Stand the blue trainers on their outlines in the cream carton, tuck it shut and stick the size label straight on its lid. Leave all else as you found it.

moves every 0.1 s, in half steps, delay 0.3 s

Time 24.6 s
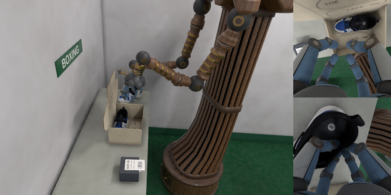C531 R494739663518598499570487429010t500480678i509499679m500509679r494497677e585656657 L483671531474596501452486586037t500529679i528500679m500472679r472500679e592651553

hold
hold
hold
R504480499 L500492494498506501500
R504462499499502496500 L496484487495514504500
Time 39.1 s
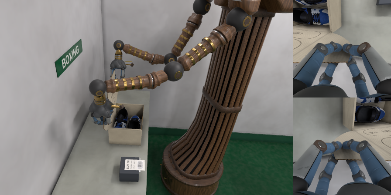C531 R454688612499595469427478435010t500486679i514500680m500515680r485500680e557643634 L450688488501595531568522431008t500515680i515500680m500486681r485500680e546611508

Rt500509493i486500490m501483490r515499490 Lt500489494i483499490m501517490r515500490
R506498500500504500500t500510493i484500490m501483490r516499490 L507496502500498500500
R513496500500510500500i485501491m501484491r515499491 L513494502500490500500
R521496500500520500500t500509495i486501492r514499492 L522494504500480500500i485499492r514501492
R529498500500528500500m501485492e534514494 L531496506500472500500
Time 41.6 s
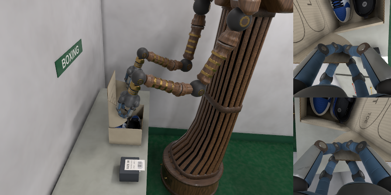C531 R479688592469595493418477553005t500488678i511500678m499512679r488500678e590655641 L477688507470595509585523548004t500512678i512501678m499489679r487500679e591651535

R533528478498524523500 L533526526503478524500
R538538487499514532500 L538536516503488532500
R540544495498504536500 L540542507502494537500
R537548500499500538500 L538546503501498539500t499492495i486496492m504515492
R534552503500498537500 L534550503500500537500
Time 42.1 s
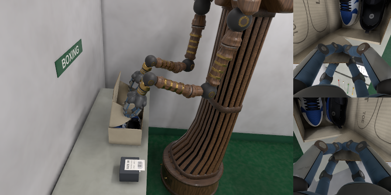C531 R485693584454589503441467574005t500488678i511500678m499512679r488500678e595656645 L483693514454589501564533569004t500512678i512501679m499489679r487500678e610656540

R530554502502498535500 L529550500500502535500
R523546502500498529500e506498548 L523544500501502531500e574494495
R515534502500498523500e499498532 L516532499501500525500
R509522502500498515500 L513520500500500515500
hold
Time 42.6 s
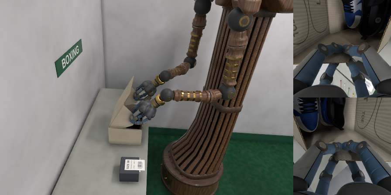C531 R493705584427568504456449574005t500488678i511500678m499512679r488501678e603658666 L491705515427569501549551571004t500513678i512501679m499489679r487500678e640658541

hold
R501500502
hold
Rt500505498i493501497m501492496r508499496 Lt499491496m505515491
Rt500501500i499500500m500499500r501500500
R502500501t500499500i501500500m500501500r499500500
Rt500498499i502500499m500501499r499500499 Lt499492495
Rt500498499i502500499m501502499r498499499
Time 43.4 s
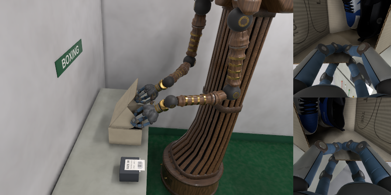C531 R494708584421561503460445574005t500488678i512500678m499512679r488501678e603658671 L492708514421562502544554571004t500513678i512501679m499489679r487500678e648657540

Rt500497499i503500499m500502499r497499499 Lt499492495m506515491
R501498504t500490500i509500500m501509499r490499500
Rt500486501i514500501m501517499r483498500
Rt500482501i518500501m501524499r476498500
Rt500482501i519500501m501523500r474498499
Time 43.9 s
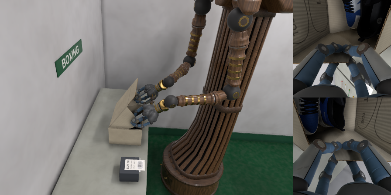C531 R494709583421561503460445574011t500485678i514500678m499516679r485501678e603658671 L492708514421562502544554571004t500512678i512501679m499489679r487500678e648657540

Rt500482500i520500500m500518501r481500500 Lt499492495
Rt500482500i520500500m500515501r485500501 Lt499492495
Rt500482500i520500500m500515501r487501501 Lt499492496
Rt500485500i517500500m500514500r487500501 Lt499492496
Rt500491500m500509500 Lt499492496
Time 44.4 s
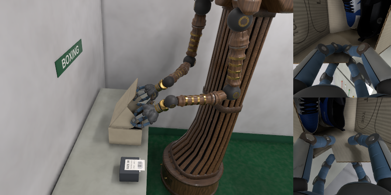C531 R494709584421562503460445574062t500460679i537500679m500542678r456499677e603658671 L492708514421562502544554571004t500512678i512501679m499489679r488500678e648657540

Rm500505500 Lt499492495i486496492
Rr498500500 Lt499492495
Lt499492495
Lt499492496
R502498501 Lt499492496m506515491
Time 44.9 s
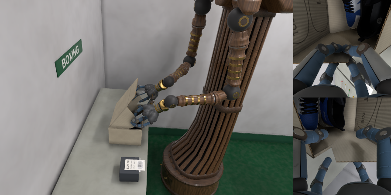C531 R494708584421562503460445574100t500440679i560500679m500559679r440500679e603658671 L492708514421562502544554571004t500512678i512501679m499489679r488500678e648657540

Lt499492496
R502498501 Lt499492495
R504496501 Lt498492495
Lt498492495
R511492501 Lt498492496m507515491
R525480501 Lt498492496
R539466499 Lt498492496
R547456497 Lt498492495
R549444488496500499500 Lt498492495
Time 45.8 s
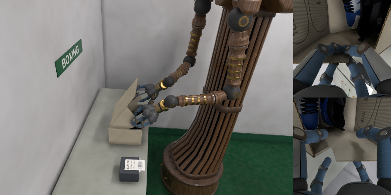C531 R496708584421562503460445574100t500440679i560500679m500559679r440500679e603658671 L492708514421562502544554571004t500512678i512501679m499489679r488500678e648657540

R547428476491500498500 Lt498492495
R540414467491500496500 Lt498492496
R532406459491500496500 Lt498492496i486495492
R518404455490498495500 Lt498492496
R506402455490498493500 Lt498492495
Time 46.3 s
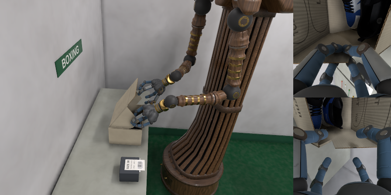C531 R507694580422562500459448575100t500440679i560500679m500560679r440500679e604657675 L492708514421562502544554571004t500512678i512501679m499489679r488500678e648657540

R491404455491498490500 Lt498492495
R476406455495498489500 Lt498492495m507516490
R461410453498498486500 Lt498492495
R447416455501498483500 Lt498492496r516503491
R438426458503496482500e469472359 Lt498492496
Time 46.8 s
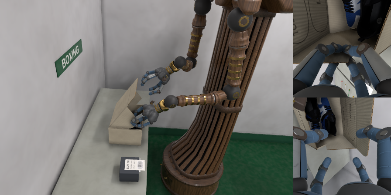C531 R511668568426567493455458579100t500440679i560500679m500560679r440500679e603658661 L492708514421562502544554571004t500512678i512500679m499489679r488500678e648657540

R431438462505496482500 Lt498492496
R428450461509498481500 Lt498492495
R420464463513500482500 Lt498492495
R427482463514500483500 Lt498492495
R448512473511500486500 Lt498492495
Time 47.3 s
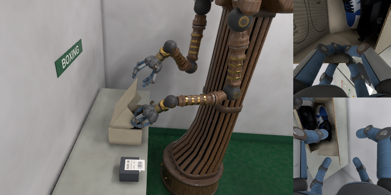C531 R496648555438578492446465577100t500440679i560500678m500560679r440500679e595652626 L492708514421562502544554571004t500512678i512500679m500489679r488500679e648657540

R473540485507500494500 Lt498492495
R497556497502500499500 L501498504t498492496
R516558504 Lt498492496
R532552503 Lt498492496
R542546502 Lt498492495
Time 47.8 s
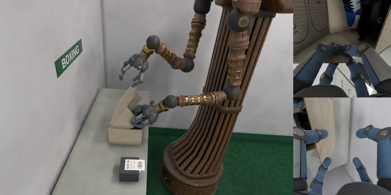C531 R479648547450587502441465573100t500440679i560500678m500560679r440500679e583640604 L492708514422562502544554571004t500512678i512500679m500489679r488500679e648657540

R538550501 Lt498492495m508515491r516503490
R528558502 Lt498492495
R516564506r499498501 Lt498491495r516502490
R506566507t500496501 Lt498491495
R497558505r499498501 Lt498491495
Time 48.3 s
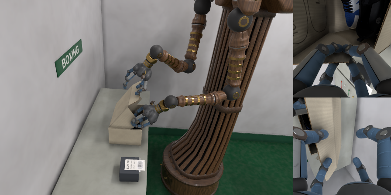C531 R487661546450587502441465573098t500442678i560500678m500560679r441502678e588645612 L492709514422562502545554571004t500513678i512501679m499489679r487501679e648657540

R495542504t500496501 Lt498491495
R499512504t500497501r496497501 Lt498491495
R506490505t500498501r494495502 Lt498491495
R507478504r494496501 L503498503500500500500t498491495
R507478504r495498501 L503498503t498492495
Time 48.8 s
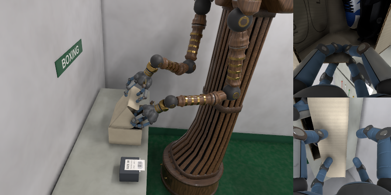C531 R488675546450587502441465573100t500441679i560500678m500560679r444503678e590648617 L492709514421562502544555571004t500513678i512501679m500489679r488500679e648657540

R506486505r495499501 Lt498492495
Rt500501500 Lt498492495
R501500504 Lt498492495
Rr497501500 Lt498492495
Lt499494497i490496494m504511494r511502493
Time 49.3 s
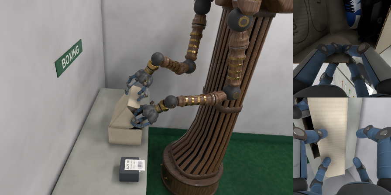C531 R489671546450587501441465573102t500439679i560500678m500560679r440498679e590648617 L492708514421561502544555571004t500513678i512501679m500489679r488500679e648657540

Lt500498499i497499498m502503498r503501498
Rt500501499r498502500 Lt500501500i501500500m500499500r499500500
Lt500501500i501500500m500499500r499500500
Lt500502500i502500500m501498500r499500500
Lt500503500i503500500m501498500r498501500
Lt500507500i508499500m501492500r494501500
Rr499502501 Lt500510500i511499500m501486499r488501499
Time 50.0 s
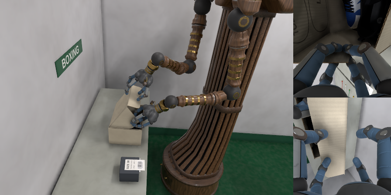C531 R489671546450587502441465573100t500440678i560500678m500560679r439499679e590648617 L492708514421561502544555571008t500514678i514501679m499487680r485499679e648657540

Lt500507500i509499500m502486498r488501499
Lm501493499r490501499
Lm500499500r496500500
Rr499502500 Lm500502501r501500501
L504496501r503500501
L519484501
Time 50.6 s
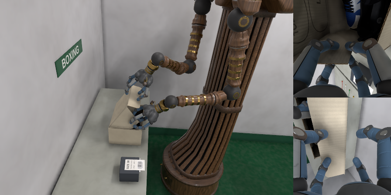C531 R489671546450587502441465573100t500441678i560500678m500560679r440500679e590648616 L492708514421561502544555571031t500524678i524500679m500473678r473500678e648657540

L535470500
L550460500500502500500
Rr499501501 L553458495503504497500
L536470479511506486500
Rr499501501 L515484464517510478500
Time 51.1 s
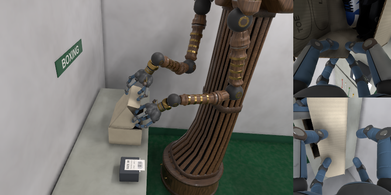C531 R489671546450587502441465573100t500441678i560500678m500560679r440500679e590648616 L497704514421562502544555571029t500524678i525500679m500475679r475500679e652656540

L502492456520512475500
L495496456523512472500
L490502465523512470500
Rr499500500 L485508477523514470500
L478516490523514470500
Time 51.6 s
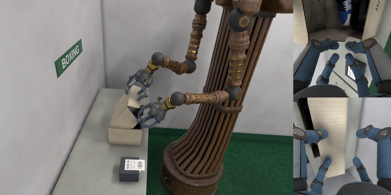C531 R489671546450587502441465573100t500441678i560500678m500560679r440501679e590648616 L504699506432572516557537573029t500524678i525500679m500475679r475500679e649657539

L472522498523512470500
L470524503521512471500
L468524505521512471500
L470524505520512469500
L470524505520512469500
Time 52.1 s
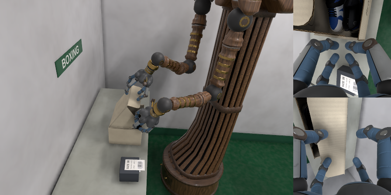C531 R489671546450587502441465573100t500441678i560500678m500560679r440500679e590648617 L500704502456581540571505570029t500524678i525500679m500475679r475500679e617658537

Rr499500500 L470524505521512471500
L472526504521512473500
L474524503517512474500
L478520502514510477500
L482514503511508482500
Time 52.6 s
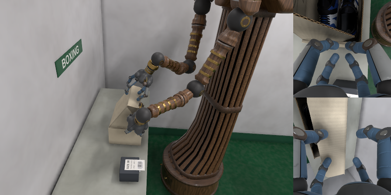C531 R489671546450587502441465573100t500441678i560500678m500560679r440500679e590648617 L492712503484578560576470558029t500524678i525500679m500475679r475500679e586649530

Rr500499501 L489510505509506487500
L495504504504504493500
hold
hold
hold
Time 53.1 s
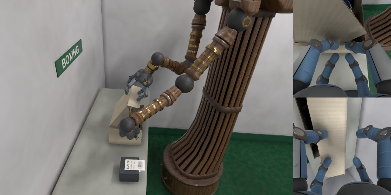C531 R489671546450587502441465573100t500441678i560500678m500560679r440500679e590648617 L487717504503570571573450547029t500524678i525500679m500475679r475500679e565633516

L503510512
R501502502 L504522520500498500500
R501516502500500500500 L503524516
R503534503 L502518508
R503546503 L503512503
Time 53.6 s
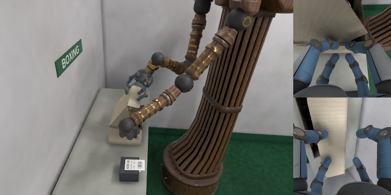C531 R489671547450587502441465573100t500441678i560500678m500560679r440500679e590648617 L488719505503570571573450547029t500524678i525500679m500475679r475500679e564632515

R505552503 Li499497500
R507554502 Li499496500
R511554503499500502500r499500500 Li499495500
R515554502497500505500 Lt500500501
R517552501498500507500 Li499494500
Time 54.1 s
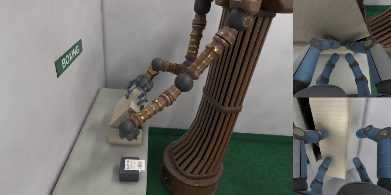C531 R490681547451587503441464573100t500441678i560500678m500560679r440500679e591649619 L487721506502570572573450547030t500525678i525503679m500475679r475500679e563631513

R518552503498498509500 L506510507
R518552503499498511500 Li499493500
R520550503498498513500
R517546501498498515500r501502500 Li498492500
R515540502498498515500
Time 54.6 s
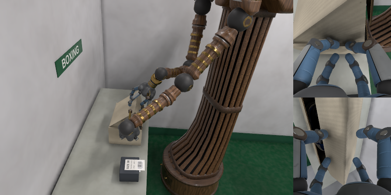C531 R494695547447585503443461573100t500441678i560500679m500560679r439499679e594652626 L487721506503569572573449546030t500525679i525503679m500475679r475500679e562631513

R513536500500498515500r502502500 Li498491500
R509534502499500511500
R507532502i499500501r503502501 L506510507496500499500
R503528503499498498500 Li498490499
R501522504500498494500t500502500i496500500m499496500r505501499
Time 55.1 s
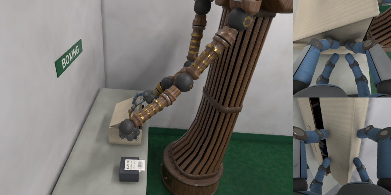C531 R498706546436577503448455572100t500441678i560500678m500560679r438499679e597654633 L487721506502569572573449546030t500525679i525502679m500475679r475500679e562631513

R499512502t500505500i492499499m499491499r509501498 Li498489499
Rt500505499
Lt500501500
Rm499494499
Rt500499500i497499499m499497499r503501499 L501498502500500500500i497489499
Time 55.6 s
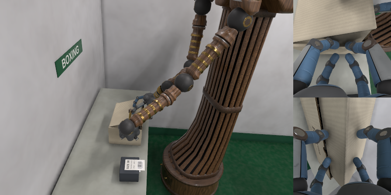C531 R499711546437578503448455573096t500443678i559501679m501559679r440499679e598655634 L487721506502570572573450547029t500524679i525502679m500475679r475500679e563631513

Li497488499
hold
Rr503501500 Li500497500
hold
L503496503i502500501
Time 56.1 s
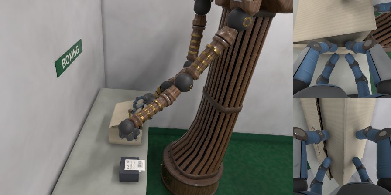C531 R499711546438578503447455572094t500444678i557501678m501557678r441499678e598655634 L487721506502569572573450546030t500525679i523492678m500475679r475500679e562631513

L503498503500500500500i502501501
Rt500501500 Li503503501
Li503504501
Li503505501
R501500502499500496500t500499500i499499500m499499500r502501500 Lt500505500i508505501m500495500r495500500
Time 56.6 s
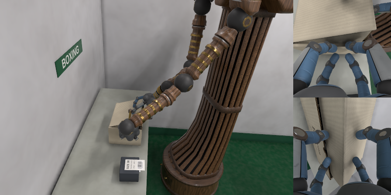C531 R499711546438578503447456572094t500443678i557501678m501557678r441499678e598655634 L487720506502569572573450546030t500525679i523491678m500475679r475500679e563631513

R502500501500500492500i500499500m499500500r501501500 Lt500511500i515506501m500489500r490500500
R503498503499500484500t500498500i501499500m499501500r500501500 Li517507501r490500500
R507498502498500473500r499501500 Lt500508500i511504500
R509500502498500471500i501498500m499501500 L501496504t500506501i506503501
R511504501498500473500 Lt500505501
R513512502498500480500t500498501i501497501m499500501 L502492501498500501500
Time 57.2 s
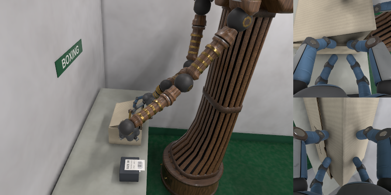C531 R500711546443582503445459573096t500443678i558502678m501558678r441499678e597654632 L487721506502569572573450546045t500532678i534499678m500467678r467500679e563631513

R513524502500500492500m498499501 L506486492496500499500t500499500i500501500m500503499r504500499
R509520504i500496501 L506488492t500494498i492499497m500509497r509500497
Rm498499500 Lt500489496i486499494m500514494r514500494
Ri498497500m498499500 Lt500491497i487499495m500512495r512500495
R501498502500500500500 Lt500504502i504500503m500493503r492500503
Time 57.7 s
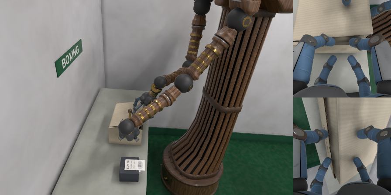C531 R502715546459591502439471573101t500440679i561501679m501561679r441500678e595653629 L487720504503571571573450547053t500538679i538501679m500465679r465500679e563632514

R502504501501500502500 L503490495m500488505
R504512501500500506500 L503476482
R505518503500500513500i498498499 L508474471495498506500t500503501
R505520503500498515500 L517480466489494514500
R505522503500498515500 L528492467485492519500
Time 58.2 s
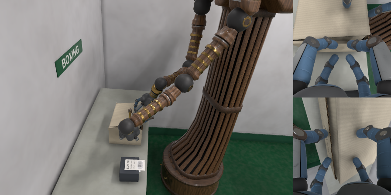C531 R503716546458591502439470573101t500440679i561500679m499560679r441500678e595653629 L487719503503571571573450547044t500533678i532500678m500469677r469500677e563632514

R505522503500500515500m501499500 L532500468481490522500
R503522503500500515500i498499500m501499499 L535506469480490525500
R501522502501500516500 L537508468479490527500
R501520502501498516500i498500500 L535508469477490528500
R501516502500498513500i498501500m500501500 L537508468476490526500
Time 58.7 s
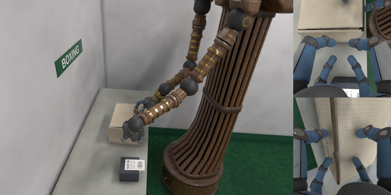C531 R503721546446584502443462573101t500440679i560499679m500560679r441500678e597654633 L491715493489578562575465556051t500536679i535500679m500464679r464500679e575641520

R501510502498500509500 L537508468476492524500
Ri499500500 L536510467476492526500
R504490505r500501501 L538510466476490526500
R512472505499500498500 L541512463476490524500
R513452509491496492500i500500501 L545514460476492526500
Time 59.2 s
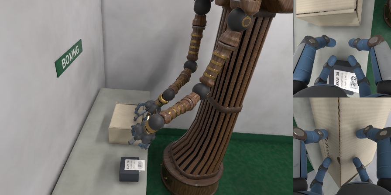C531 R503726546436577502448455573100t500440679i559500679m500559678r440500678e598655635 L500718483465584542575497567052t500536679i535500679m500464679r464500679e597653529

R506436515483494484500i501500500 L547520455476492526500
R494434523477492480500 L549526448479488527500
R483442528472490477500 L552534441484486530500
R470456532472488477500 L550536442488486531500
R456470536472488477500 L543534448488484529500
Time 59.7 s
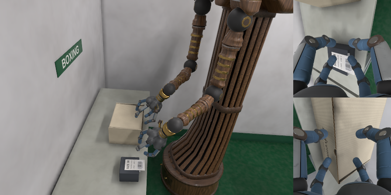C531 R505717547440580496444462574101t500440679i559500679m500560678r440500679e599656641 L510722471443580520566529569052t500536679i535500679m500464679r464500679e620658534

R448480536472490477500 L532526459490486522500
R447482540470490477500 L524518474492488515500
R447482540470490477500 L513510488495492510500
R447482540470488477500
R447484540472488477500
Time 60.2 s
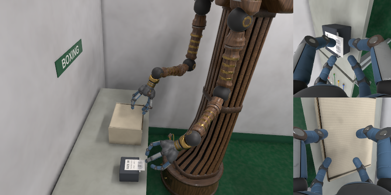C531 R497706555460586469432495573101t500440679i560500679m500560678r440500679e598658650 L521730455424565503547552571052t500536679i535500679m500464679r464500679e632658537

R447486540472490477500
R450484535472490477500
R452486535475490478500
R461488530478492483500e446480457
R472490525484494488500
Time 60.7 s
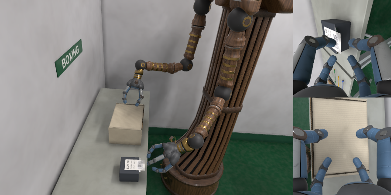C531 R483702564483581444428529563101t500440679i560500679m500560678r440500679e590656645 L522731454421561499542556572052t500536679i535500679m500464679r464500679e634658537

R487494514491498492500
hold
R501498502500500500500
hold
hold
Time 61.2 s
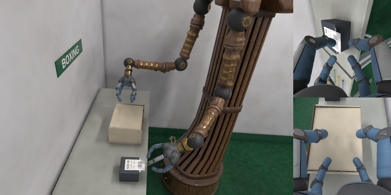C531 R474699570499571429429549551101t500440679i560500679m500560678r440500679e578652637 L522731454421562499542556572052t500536679i535500679m500464679r464500679e634658538

hold
R503498503 L501498502
L500498500
L500498500
R501498502
hold
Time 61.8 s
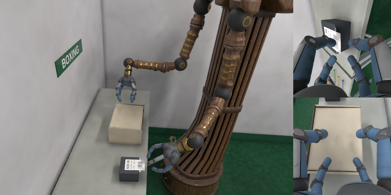C531 R474699570499571429429549551101t500440679i560500679m500560678r440500679e578652637 L522731453421561499542556572052t500536679i535500679m500464679r464500679e634658537

hold
L497504503500500506500t500497500i496500500m500503500r504500500
L492512502498500515500t500495500i495500500m500505500r505500500
L485520500498500523500t500495500i495500500r505500500
L479524500500500529500t500495500i495500500m500505500r506500500
L475522499500498529500t500495500i495500500m500505500r505500500
